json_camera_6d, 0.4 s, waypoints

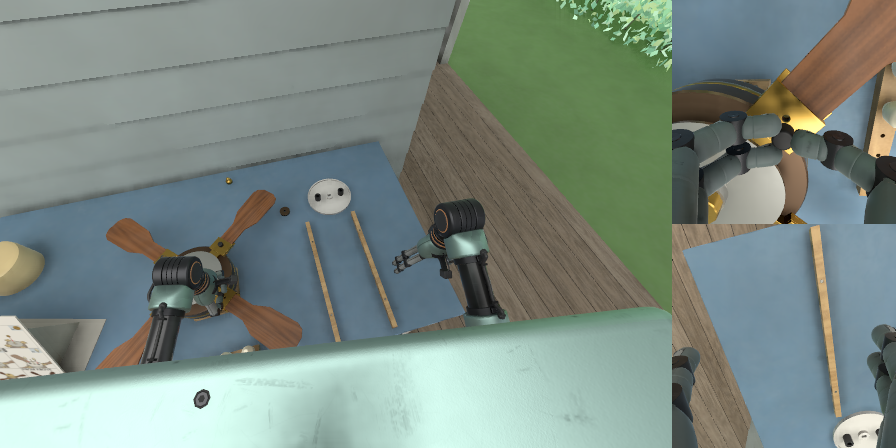R 237 106 714, 0 50 86, -99 9 -5, 126, tips 0 -75 146, 12 74 147, -12 74 147. L -328 204 753, -2 44 90, 18 89 -43, 5, tips 0 13 129, 12 -10 131, -12 -8 131. Base. Camera 917, 0 -50 -87
{"right": {"position": [0.237, 0.106, 0.714], "rotation": [0.105, 0.859, -0.500, -0.994, 0.090, -0.053], "gripper": 0.126, "thumb": [0.000, -0.075, 0.146], "index": [0.012, 0.074, 0.147], "middle": [-0.012, 0.074, 0.147]}, "left": {"position": [-0.328, 0.204, 0.753], "rotation": [0.983, -0.155, 0.098, 0.182, 0.886, -0.426], "gripper": 0.005, "thumb": [0.000, 0.013, 0.129], "index": [0.012, -0.010, 0.131], "middle": [-0.012, -0.008, 0.131]}, "base": [0.000, 0.000, 0.000]}

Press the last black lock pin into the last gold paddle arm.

{"right": {"position": [0.237, 0.106, 0.713], "rotation": [0.105, 0.860, -0.499, -0.994, 0.091, -0.053], "gripper": 0.126, "thumb": [0.000, -0.075, 0.146], "index": [0.012, 0.074, 0.147], "middle": [-0.012, 0.074, 0.147]}, "left": {"position": [-0.328, 0.209, 0.762], "rotation": [0.983, -0.155, 0.098, 0.182, 0.887, -0.425], "gripper": 0.000, "thumb": [0.000, 0.001, 0.122], "index": [0.012, 0.003, 0.123], "middle": [-0.012, 0.003, 0.124]}, "base": [0.000, 0.000, 0.001]}
